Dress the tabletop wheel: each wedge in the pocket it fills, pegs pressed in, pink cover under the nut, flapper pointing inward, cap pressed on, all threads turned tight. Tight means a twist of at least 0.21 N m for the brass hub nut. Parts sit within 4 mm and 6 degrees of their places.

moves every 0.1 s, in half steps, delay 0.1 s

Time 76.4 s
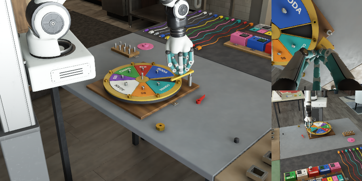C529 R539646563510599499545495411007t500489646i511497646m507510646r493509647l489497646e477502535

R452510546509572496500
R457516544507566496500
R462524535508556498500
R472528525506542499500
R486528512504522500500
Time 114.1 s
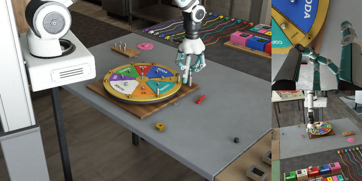C529 R554656580500600500600500497007t500488632i597469641m506507630r492511633l404468641e493520545

R499504494i502499499
Rm500501501r501498499l497499498
R497502495
R499502494
Rt500502499i501500499
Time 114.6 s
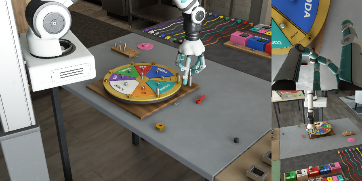C529 R554658579500600500600500497007t500488632i599468640m506508631r492511634l401468640e493520545

hold
R500498500
R499492503i499500500
R496474502l501501501
R496458497t500501499i500499500l500501500
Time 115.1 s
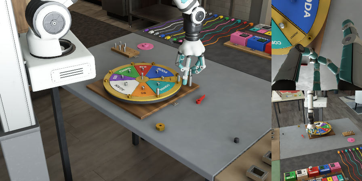C529 R554657579500600500600500497008t500488632i599468639m506508631r492511634l401467639e492519544

R496460488i502499499l499500500
R496472479l498499499
R497486468t500502499
R497496463
R498504470
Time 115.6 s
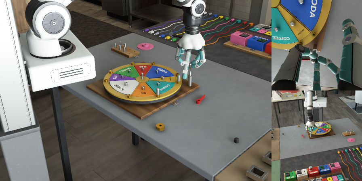C529 R553650575500600500600500497008t500488632i601467639m506508631r492511634l399467639e490514540

R499508480
R499510494
R499510503
R499506507
R500502509
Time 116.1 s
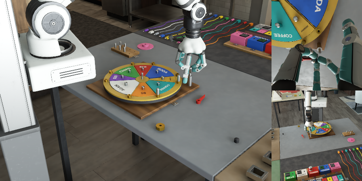C529 R553652572500600500600500497008t500489632i601467639m506508631r492511634l399467639e491515540

R500498509
R499498507
hold
R498498496i501500500r503497498
R498492492r504497497
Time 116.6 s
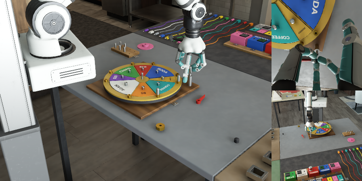C529 R554653574500600500600500497008t500489632i601467639m506508631r491511634l399467639e491516541

R498486487i500501500
R497478490l501500500
R499476494
R501484497i499500500
R499494498
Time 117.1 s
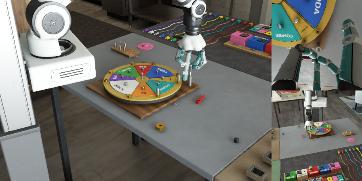C529 R553648573500600500600500497008t500489632i601468639m506508631r492512634l400467639e489513539

Ri499500501r502496497l501500501
Ri499500501
R497498499l502501501
R495498507i498501501m499499500l502501501
R487498518500502500500i498501501l502501501
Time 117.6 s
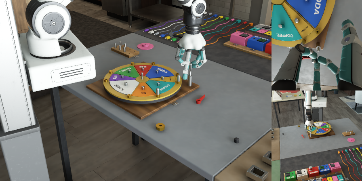C529 R553648573500600500600500497008t500489632i599468640m506508631r492512634l402468640e489513540

R475498535500504500500i498501501r503495497
R465498551500506500500t500502499i498500501l501501501
R461498560500506500500i498500501m499500499r503495496l502501501
R458498563500506500500t500503499
R456498564500506500500t500503498i498501501m499499499l502501501
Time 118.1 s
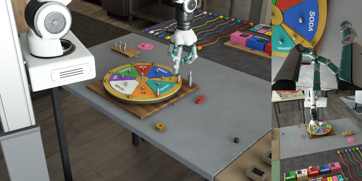C529 R544648588500600500600500492007t500488633i596469641m506507631r492511634l404469641e485513547

R456498564502506499500i498501501r503495496
R456498564503506501500l502500501
R458498563501506502500i498501501
R458498563500506500500l502500502
R457498566500506500500t500503498i498501501l502501501
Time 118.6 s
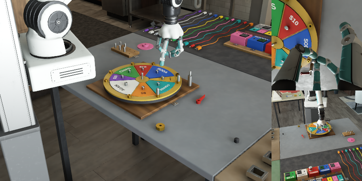C529 R533649606500600499599500486006t500489633i594470642m505506631r492512634l406469642e479515556

R457496566502506499500i498500501r503494495l502501501
R456498564503506501500i498500502l502501501
R458498563501506502500i498500502l502501501
R458498563500506500500i498501501
R456496564502506499500i498501501l502501501
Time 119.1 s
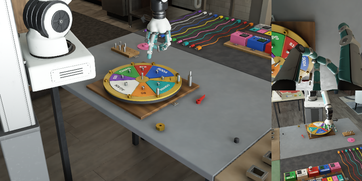C529 R521648625500600500598500480006t500489633i592470644m505506631r492512634l409471644e474518564

R456498564502506499500
R458498563500508500500
R458498563501508502500
R458496563501506502500i499500500l501500501
R456498564502506499500
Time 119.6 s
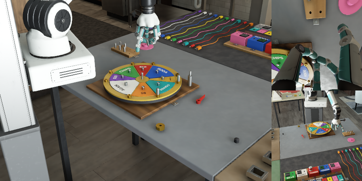C529 R510648643500600499596500473006t500489633i590471645m505506631r492512634l410471645e469523573

R456498564502506499500
R456498564500506500500
R458498563501506502500
R459504561503506501500
R467520550502504499500
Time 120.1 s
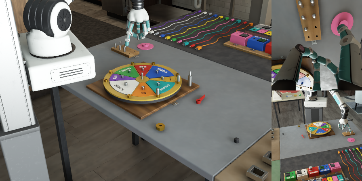C529 R498649661500600500595500468006t500489633i589471645m505506631r492512634l411471645e463532582

R475536535500504500500
R487544515
R496544502
R499544498
R499540498
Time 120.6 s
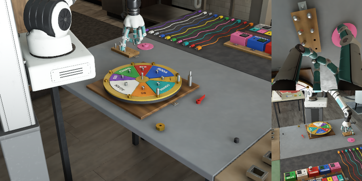C529 R495661666500600499594500466006t500489633i589471645m505506631r492512634l411471645e463542587

R498530496
R498516496
R499506498502500499500
hold
hold
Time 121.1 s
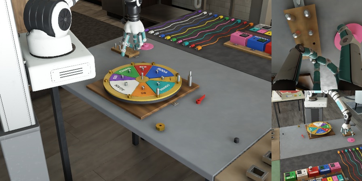C529 R495666667500600500594500466006t500489633i589471645m505506631r492512634l411471645e463545588

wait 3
R498496496
hold
Rr504493494
hold
hold
R501500497
R500504496
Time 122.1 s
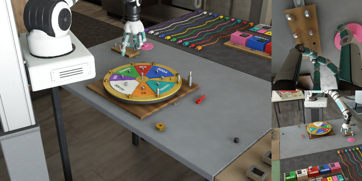C529 R495666666500600500594500466006t500489633i589471645m505506631r492512634l411471645e463545588

R498504496
R499504498
hold
hold
R502498499
